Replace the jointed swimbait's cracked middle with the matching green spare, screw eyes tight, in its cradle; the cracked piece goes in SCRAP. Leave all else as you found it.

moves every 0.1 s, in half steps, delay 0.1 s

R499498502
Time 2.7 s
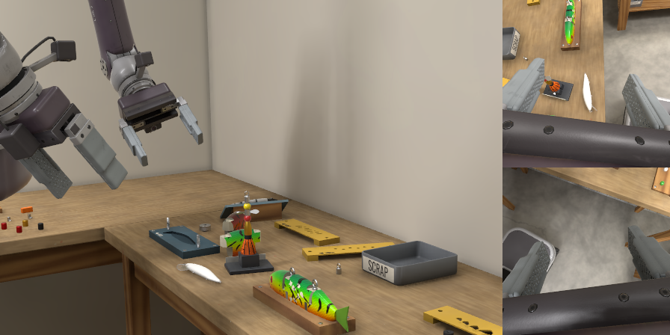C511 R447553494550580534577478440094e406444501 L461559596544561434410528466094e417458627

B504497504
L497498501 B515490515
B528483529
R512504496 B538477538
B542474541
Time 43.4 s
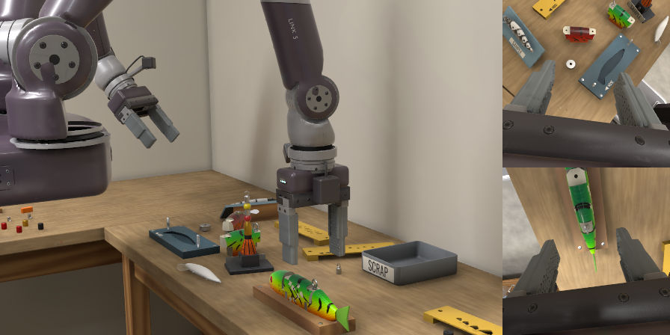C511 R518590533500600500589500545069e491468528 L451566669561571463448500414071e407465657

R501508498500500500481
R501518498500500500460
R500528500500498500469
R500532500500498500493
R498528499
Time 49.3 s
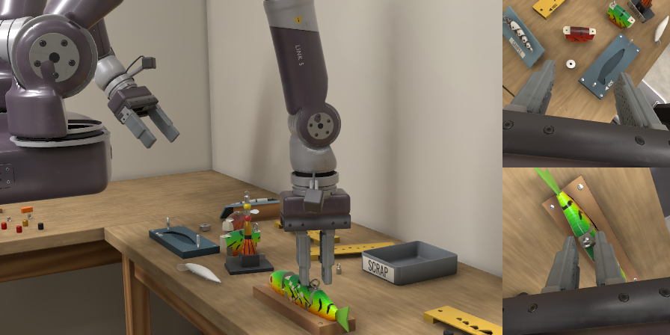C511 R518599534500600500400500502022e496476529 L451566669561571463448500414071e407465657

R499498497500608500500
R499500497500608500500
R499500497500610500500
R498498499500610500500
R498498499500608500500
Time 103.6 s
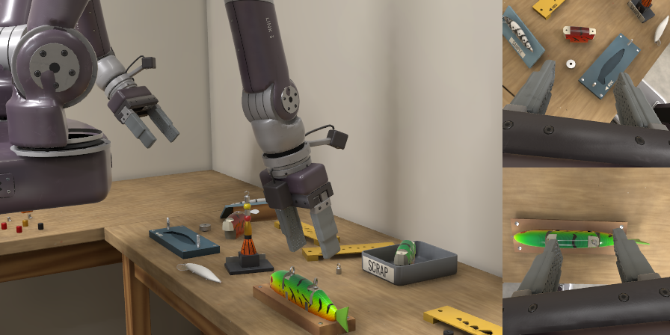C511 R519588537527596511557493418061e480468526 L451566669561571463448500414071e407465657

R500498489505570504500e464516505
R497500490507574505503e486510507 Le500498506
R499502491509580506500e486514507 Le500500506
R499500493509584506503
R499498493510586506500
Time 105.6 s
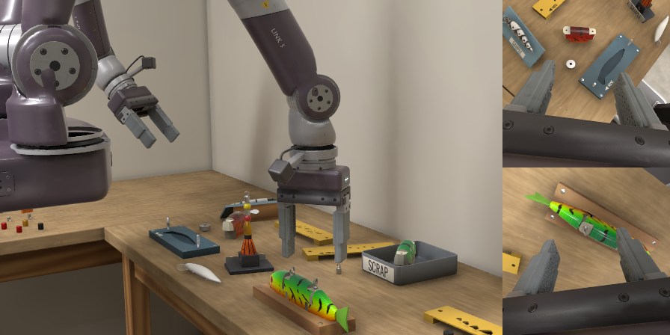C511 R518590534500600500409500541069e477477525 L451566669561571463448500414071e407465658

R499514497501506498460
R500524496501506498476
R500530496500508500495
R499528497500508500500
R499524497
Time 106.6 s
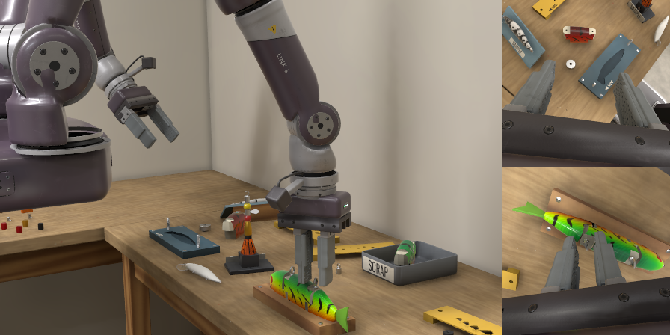C511 R518599533500600500412500547022e481483526 L450566669561571464448500414071e407465658

hold
hold
hold
hold
hold
R499500497500542500500
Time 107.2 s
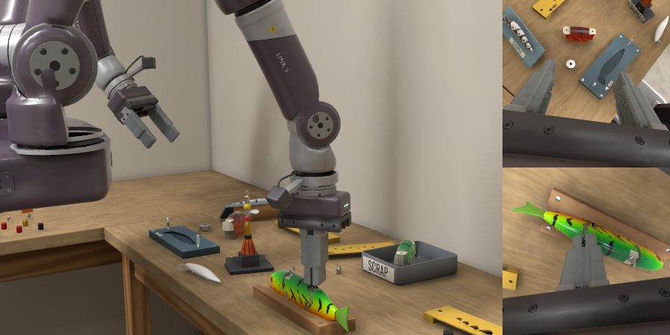C511 R518599533500600500412500547002e481483526 L451566669561571463448500414071e407465658

R499500497500584500500
R499500497500598500500
R499500497500600500500
R499500497500598500500
R499500497500598500500
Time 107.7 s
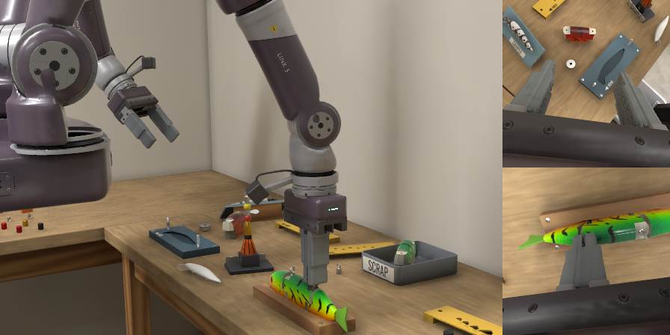C511 R518599533500600500463500593002e482483526 L450566669561571463448500414071e407465658

R499500497500600500500
R499500497500600500500
R499500497500598500500
R499500497500600500500
R499500497500600500500
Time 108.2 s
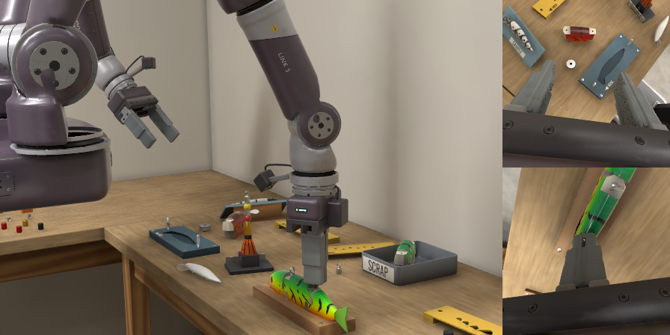C511 R518599534500600500561500579002e482482526 L450566669561571463448500414071e407465658

R497500497500600500500
R497500497500598500500
R499500497500598500500
R499500497500600500500
R499500497500600500500
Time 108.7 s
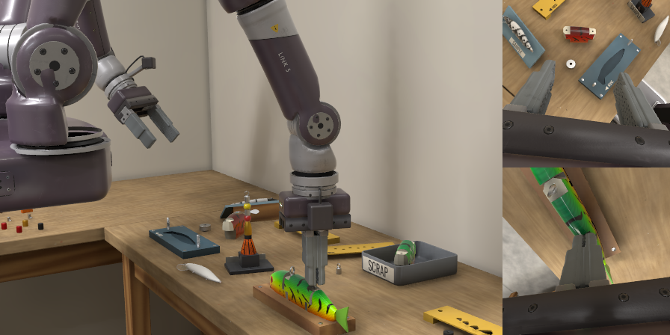C511 R518599534500600500600500505002e483482526 L450566669561571463448500414071e407465658

R499500497500600500500
R499500497498598499500
R499500497498598499500
R499500497500592500500
R499500497500558500500
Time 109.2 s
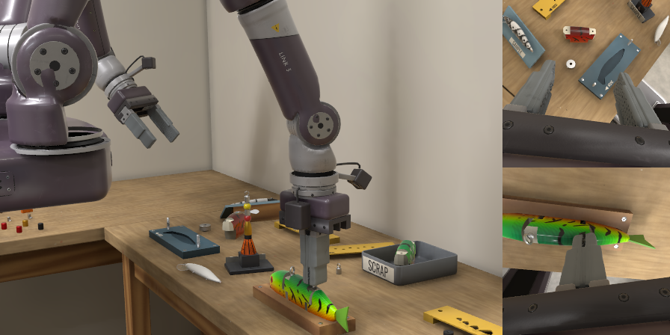C511 R518599533500600500562500422002e483482526 L450566669561571463448500414071e407465658

R499500497500518500500
hold
hold
R499500497500500500520
hold
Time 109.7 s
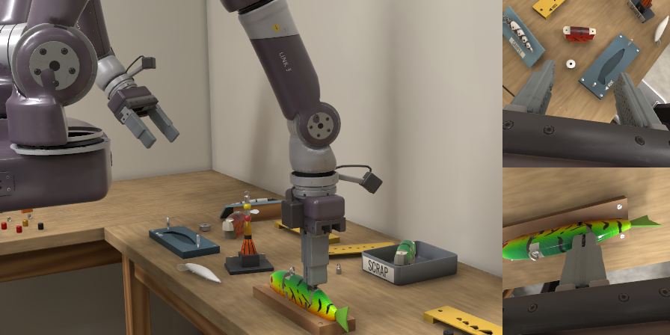C511 R518599533500600500540500408002e483482526 L450566669561571463448500414071e407465658

hold
hold
R498498499500474500500
R498498499500430500500
R499498497500402500500
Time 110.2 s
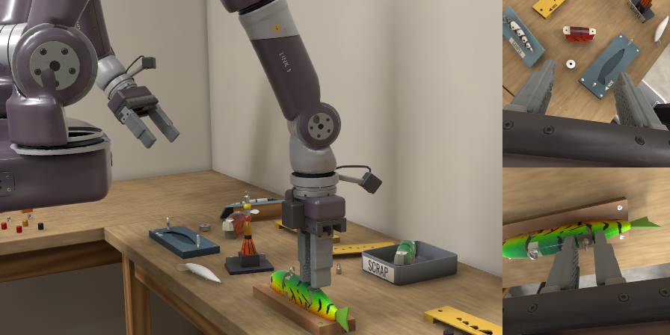C511 R518599533500600500547500412022e483482526 L451566669561571464448500414071e407465658

R499498497500392500500
R499498497500392500500
R499500497502392501500
R499500497502390501500
R498498499500392500500
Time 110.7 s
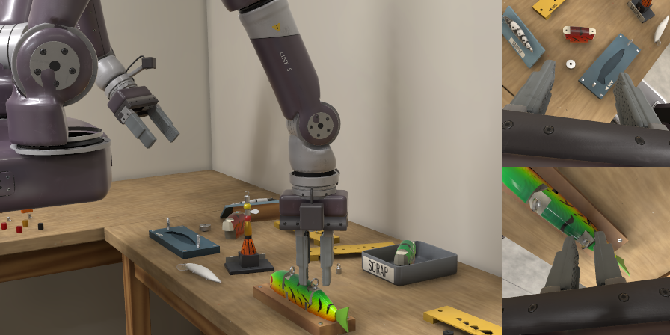C511 R518599533500600500600500503022e484482526 L451566669561571463448500414071e407465658

R498498499500390500500
R499498497500390500500e496504499
R499500497500392500500
R499498497500392500500
R499498497500392500500
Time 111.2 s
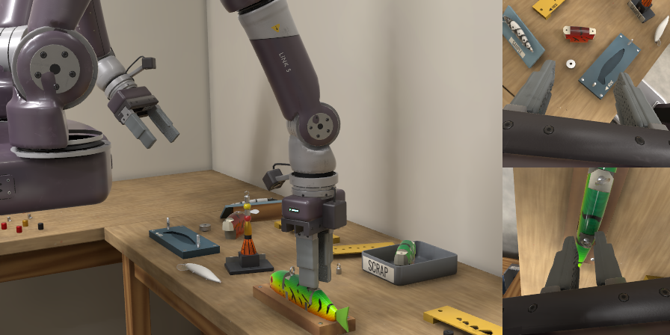C511 R518599533500600500557500582022e483482526 L451566669561571464448500414071e407465657

R498500499500392500500
R498498499500392500500
R499498497500392500500
R499498497500392500500
R499500497500390500500
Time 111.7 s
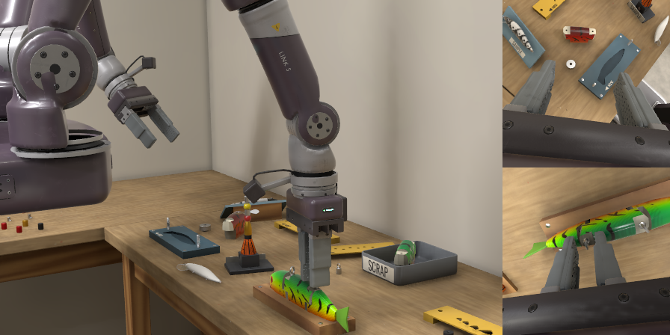C511 R518599533500600500448500585022e483481526 L451566669561571463448500414071e407465658

R498500499500392500500
R498498499500392500500e496504500 Le499500502
R499498497500390500500
R499498497500392500500
R499500497500392500500
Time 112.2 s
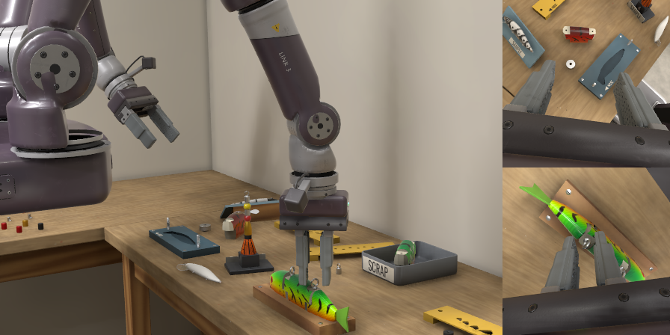C511 R518599533500600500400500498022e483482526 L450566669561571463448500414071e407465658

R501500498500392500500
R501498498501392498500
R498498499501390498500
R498498499500390500500
R499498497500392500500
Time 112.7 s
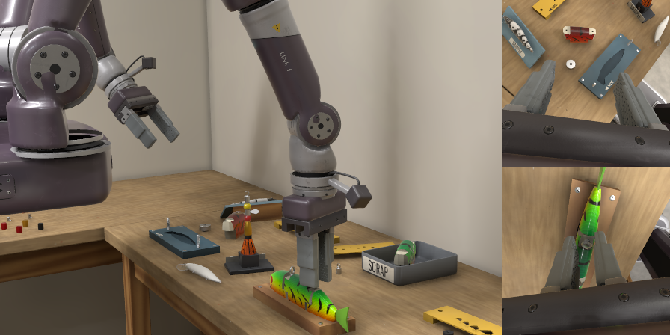C511 R518599533500600500443500418022e483482526 L451566669561571463448500414071e407465658

R499500497500416500500
R499500497500460500500
hold
R496498499500500500500
R496498499500500500478
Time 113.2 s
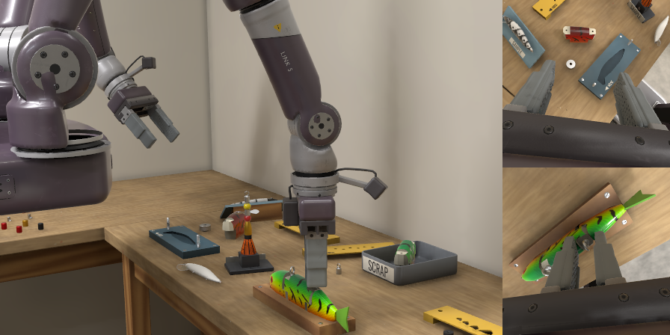C511 R518599533500600500499500400022e484482526 L451566669561571463448500414071e407465658

hold
hold
hold
R501500498500526500500
R499500497500570500500
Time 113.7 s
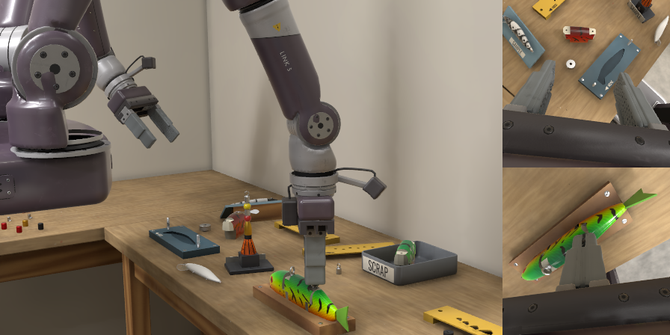C511 R518599533500600500496500400002e484481526 L451566669561571463448500414071e407465658

R499500497501598498500e494504498 Le499500502
R499500497501606498500
R499500497500610500500
R499500497500610500500
R499500497500608500500
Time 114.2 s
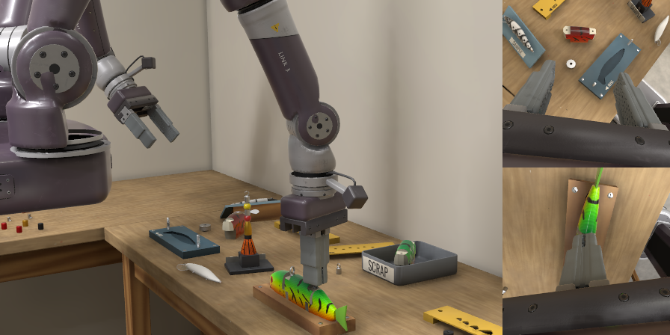C511 R518599533500600501416501445002e483482526 L450566669561571464448500414071e407465658

R499500497499608502500
R499500497499610502500
R497498497500610500500
R497498497500608500500
R499500497500608500500e496504500 Le499500502
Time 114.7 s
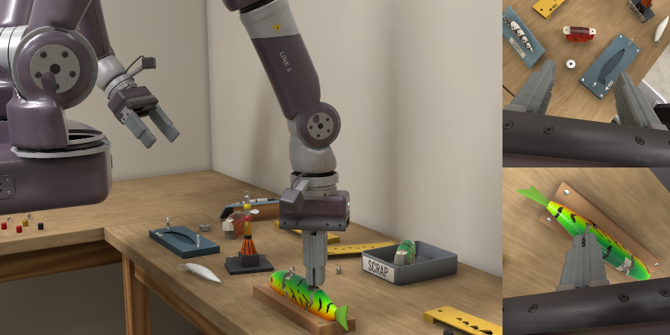C511 R518599533500600500407500536002e483481526 L451566669561571463448500414071e407465658

R501500498500610500500
R498500499500610500500
R498500499500610500500
R499500497502610501500
R499500497502608501500
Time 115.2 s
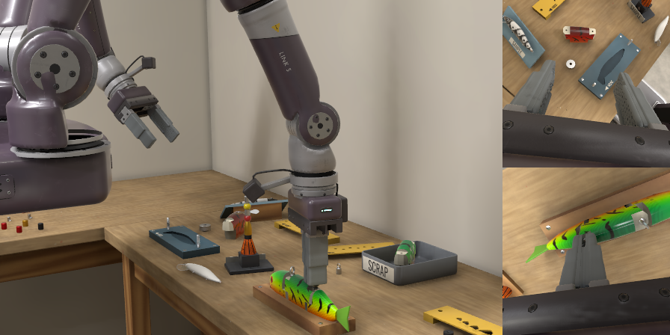C511 R518599533501600499484501599002e483482526 L451566669561571463448500414071e407465658

R498500499500608500500
R498500499500610500500
R499500497502610501500
R499500497502610501500
R499500497500610500500
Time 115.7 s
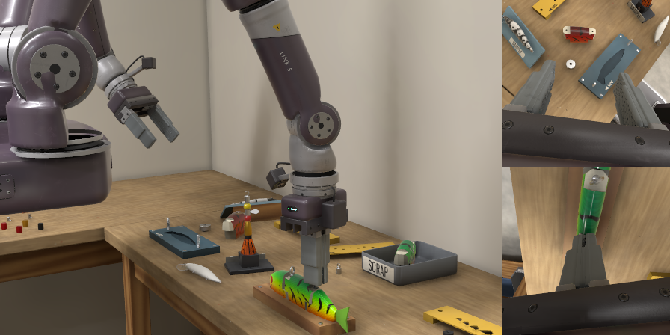C511 R518599533500600500577500564002e484482526 L450566669561571463448500414071e407465658

R497500497500610500500e494504500 Le499500502
R499500497501610498500
R499500497501610498500
R499500497500610500500
R501500498500610500500
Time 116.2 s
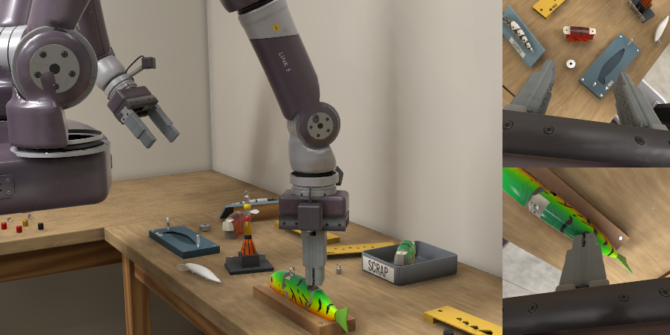C511 R518599533500600500594500466002e483482526 L450566669561571464448500414071e407465658

R501500498500610500500
R499500497501584498500
R499500497501538498500
R499498497500508500500
hold
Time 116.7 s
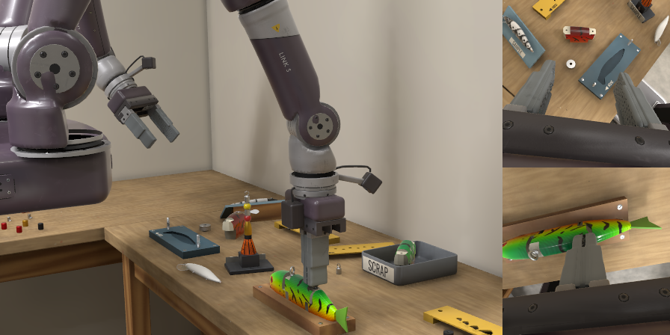C511 R518599533500600500540500409002e483482526 L450566669561571463448500414071e407465658

R499500497500500500500
R499500497500500500520
hold
hold
hold
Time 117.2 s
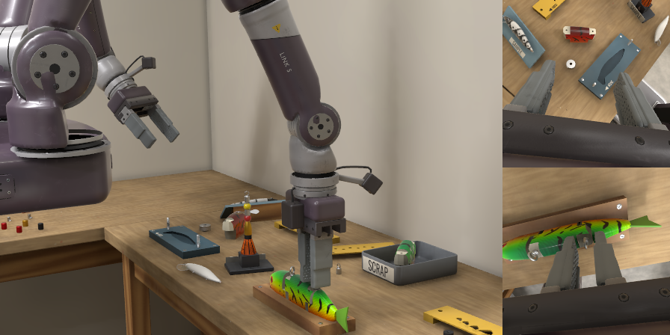C511 R518599533500600500540500408022e483482526 L451566669561571463448500414071e407465658

R498498499
R498498499500466500500
R498498499500422500500
R499498497500398500500
R499498497500392500500
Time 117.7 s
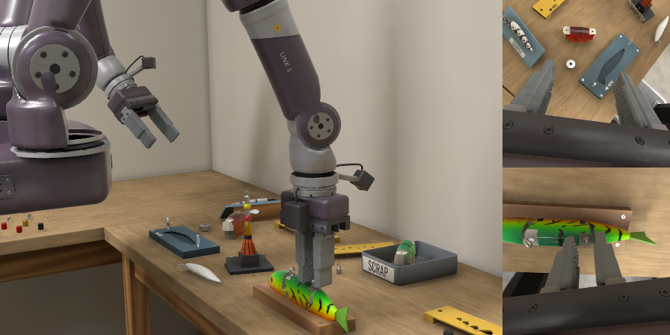C511 R518599533500600500579500438022e484482526 L451566669561571463448500414071e407465658

R499500497500392500500
R498500499500392500500
R498498499502390501500e494504498 Le499500502
R499498497502390501500
R499498497500390500500
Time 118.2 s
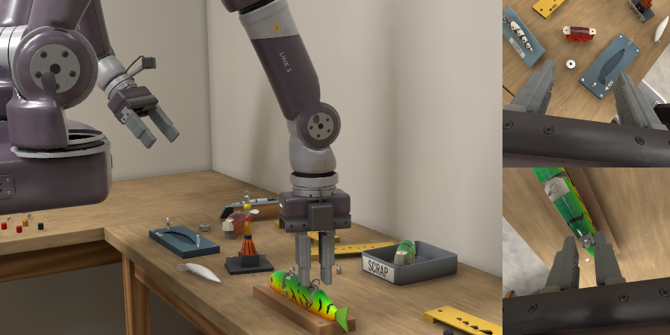C511 R518599533500600500596500527022e483482526 L451566669561571463448500414071e407465658

R499500497500390500500
R501500498500392500500
R501498498500392500500
R498498499500392500500
R498498499500390500500
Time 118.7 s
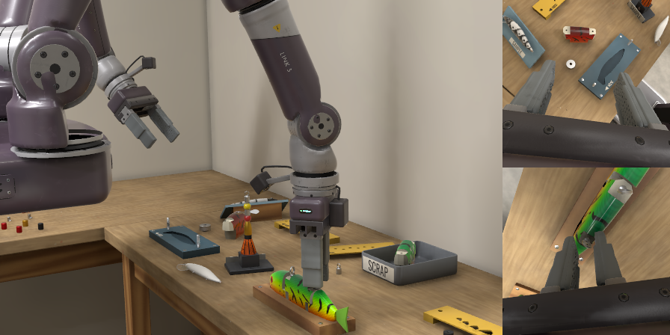C511 R518599533500600500525500597022e483482526 L451566669561571463448500414071e407465658

R499498497500390500500
R499498497500390500500
R499500497500390500500
R498500499500392500500e496504499 Le499500502
R496498499500392500500
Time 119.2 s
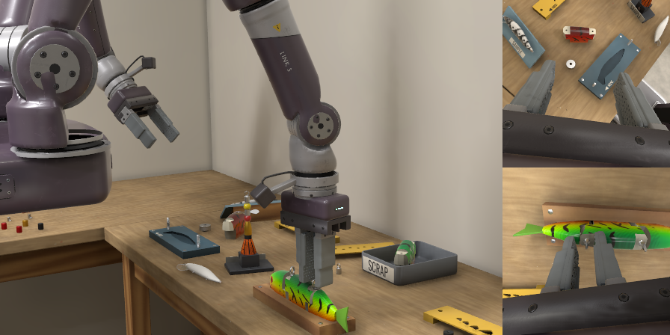C511 R518599533500600500422500562022e483482526 L451566669561571463448500414071e407465658

R499498497500390500500
R499498497500392500500
R499500497500390500500
R499500497500392500500
R498498499500390500500
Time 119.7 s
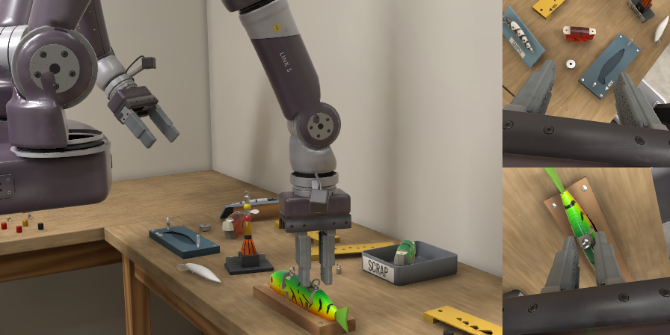C511 R518599533500600500404500472022e483482526 L451566669561571464448500414071e408464658

R498498499500392500500
R499498497500392500500
R499498497500390500500
R499500497500394500500e494504498 Le499500502
R498500499500426500500
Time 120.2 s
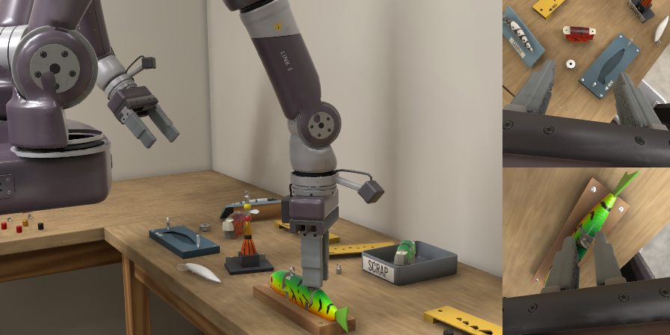C511 R518599533500600500475500403022e484481526 L451566669561571464448500414071e407464658

R500498500501468498500
hold
R499498497502500501478
hold
hold
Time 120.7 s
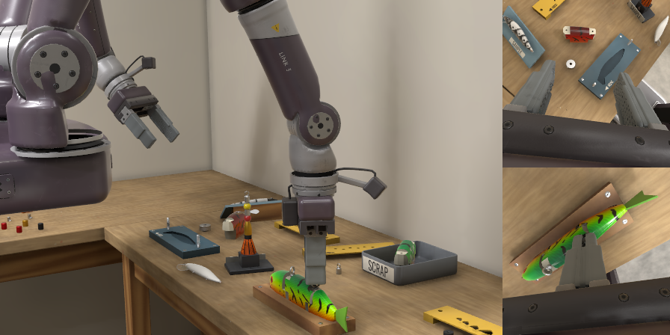C511 R518599533500600500499500400002e483482526 L450566669561571463448500414071e408464658

hold
hold
R499500497500534500500
R499500497500578500500
R499500497500602500500
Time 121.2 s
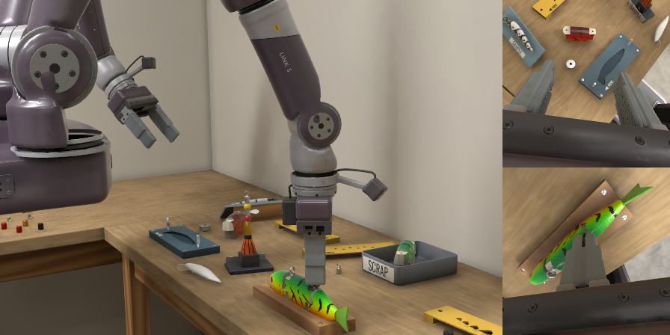C511 R518599533500600500470500405002e483482526 L450566669561571463448500414071e408464659

R499500497500608500500
R499500497498610499500
R499500497498608499500
R499500497500610500500
R499500497502608501500
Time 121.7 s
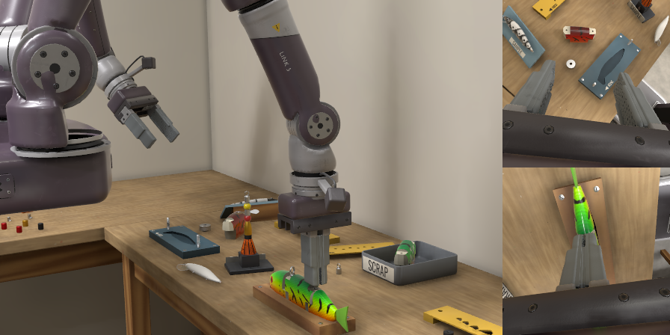C511 R518599534501600500405501468002e483482526 L450566669561571463448500414071e408464659

R497500497500608500500
R497500497500608500500
R499500497500610500500e496504499 Le499500502
R499500497502610501500
R499500497502608501500
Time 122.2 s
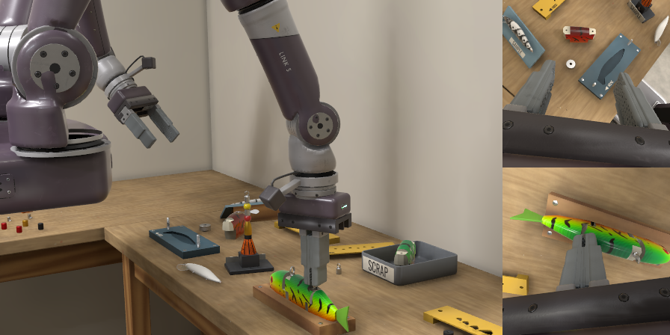C511 R518599533501600500424501566002e483482526 L450566669561571463448500414071e408464659

R499500497500610500500
R498500499500610500500
R498500499502608501500
R499500497502610501500
R499500497500610500500
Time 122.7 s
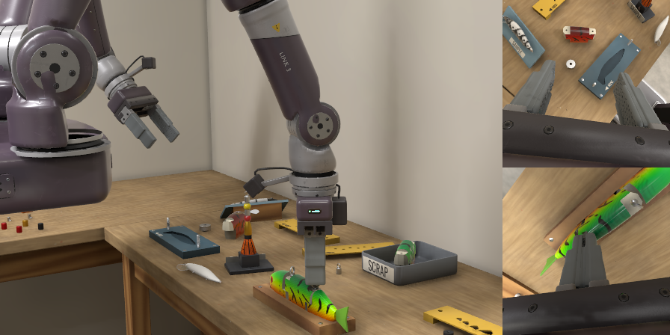C511 R518599533500600500529500596002e484482526 L451566669561571463448500414071e408464659

R499500497500608500500
R499500497500608500500
R499500497500610500500e494504498 Le499500502
R498500499500608500500
R499500497501610498500
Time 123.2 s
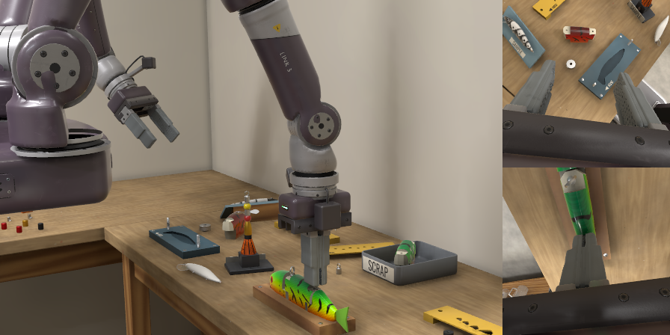C511 R518599533500600499597500523002e483482526 L450566669561571463448500414071e408464659

R499500497501608498500
R499500497500610500500
R501500498500610500500
R499500497501610498500
R499500497501608498500
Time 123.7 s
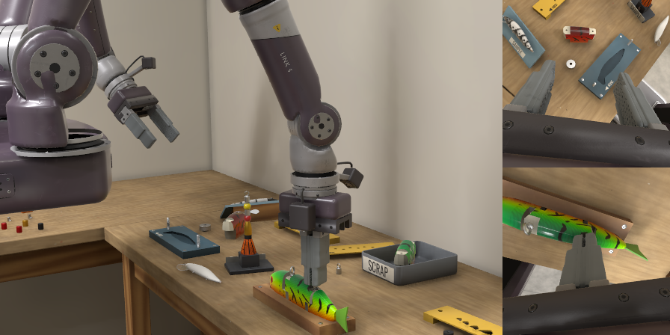C511 R518599533500600500576500435002e483482526 L451566669561571463448500414071e408464659

R499500497500576500500
R499500497500532500500
R499500497500506500500
hold
R499500497500500500520
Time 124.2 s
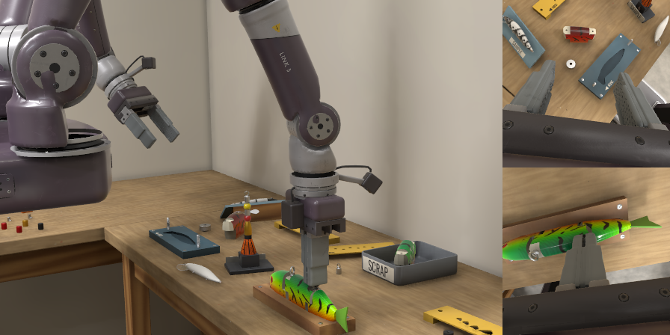C511 R518599533500600500540500408002e483482526 L450566669561571463448500414071e408464659

hold
hold
hold
R498498499500498500500
R498498499500466500500
R499498497500422500500
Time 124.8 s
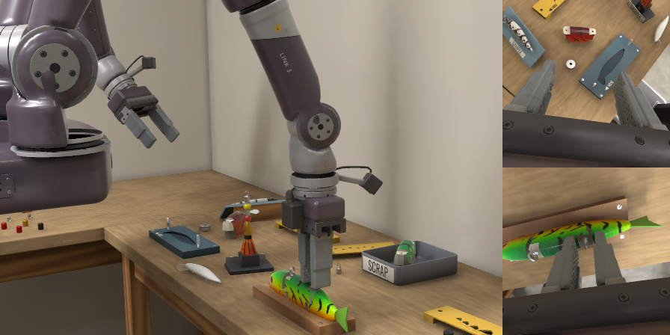C511 R518599533500600500543500410022e483482526 L451566669561571463448500414071e408464659

R499498497500398500500
R499498497500392500500
R499500497500390500500
R499500497502390501500
R498498499502390501500
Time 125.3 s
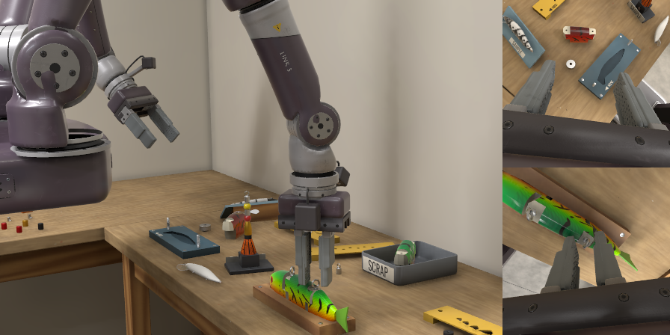C511 R518599533500600500597500475022e484482526 L451566669561571463448500414071e408464659

R498498499500392500500
R499498497500390500500
R499500497500390500500
R499500497500392500500e496504500 Le502500501
R500498500500392500500
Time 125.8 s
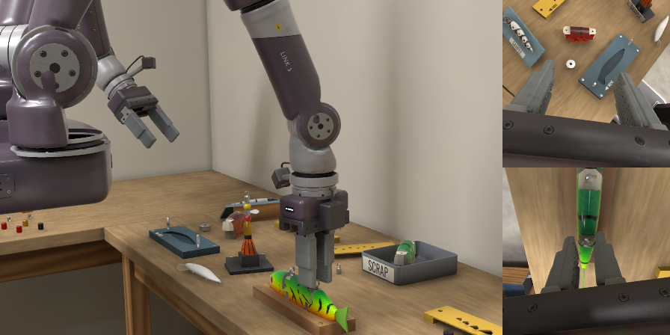C511 R518599533500600500570500572022e484481526 L451566669561571463448500414071e408464659

R498498499500392500500
R499498497500390500500
R499498497500390500500
R499500497500390500500
R499500497500392500500
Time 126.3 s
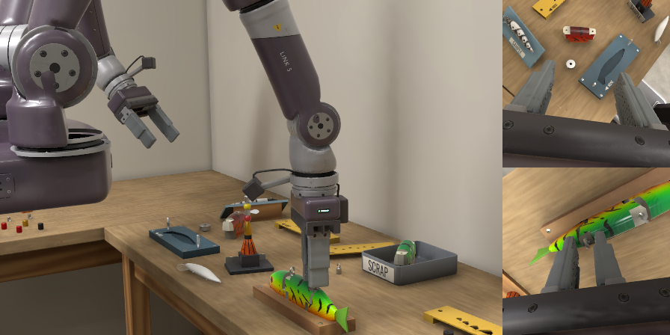C511 R518599533500600500462500593022e484481526 L451566669561571463448500414071e408464659

R498498499500392500500
R498498499500392500500
R499498497500390500500
R499498497500392500500e494504498 Le502500501
R499498497500392500500
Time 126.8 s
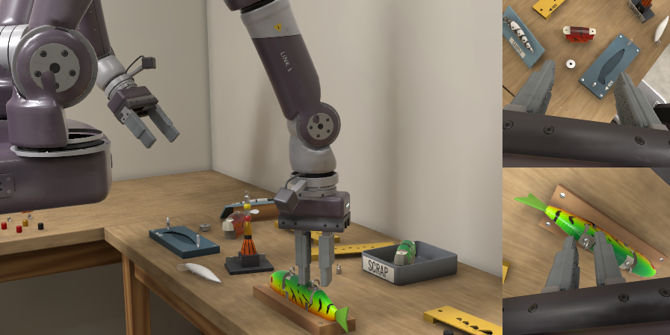C511 R518599533500600500401500514022e484482526 L451566669561571463448500414071e408464659

R496500499500392500500
R499500497500390500500
R501498498500392500500
R499498497500392500500
R498498499501390498500
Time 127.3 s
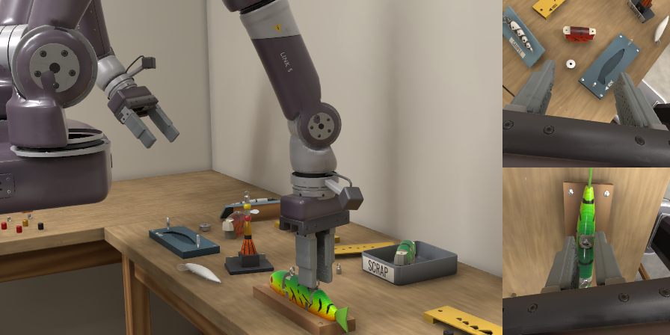C511 R518599533500600500438500422022e484482526 L451566669561571464448500414071e408464659

R498498499501392498500
R499500497500424500500
R499500497500470500500
R499498497500494500500
R499498497500500500478
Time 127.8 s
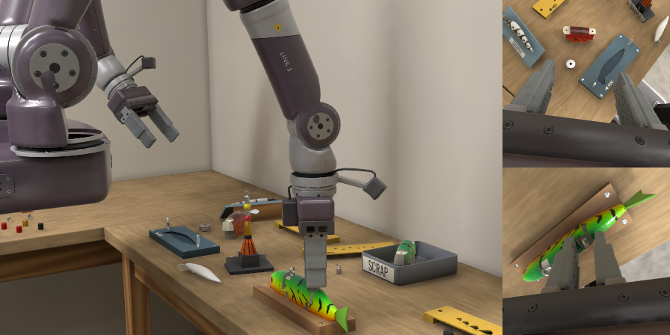C511 R518599533500600500499500400022e484481526 L450566669561571464448500414071e408464659

hold
hold
hold
R498500499500502500500
R498500499500532500500
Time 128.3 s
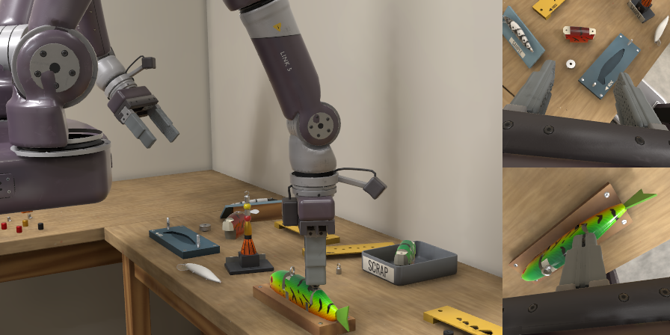C511 R518599533500600500499500400002e484481526 L451566669561571463448500414071e408464659

R498500499502576501500
R499500497502600501500
R499500497500604500500
R498500499498604499500e493504501 Le502500501
R498500499498606499500
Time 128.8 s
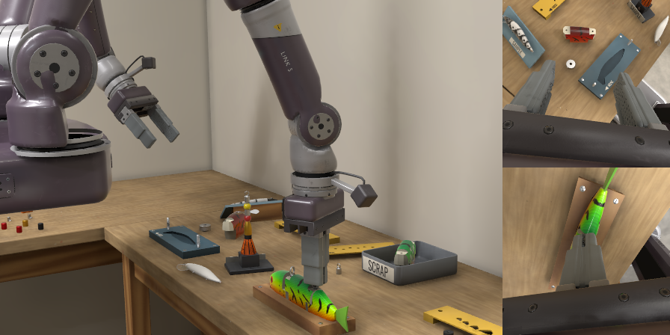C511 R518599533500600500428500430002e484482526 L451566669561571464448500414071e408464659

R499500497500606500500
R499500497500606500500
R499500497500606500500
R499500497500606500500
R498500499500606500500
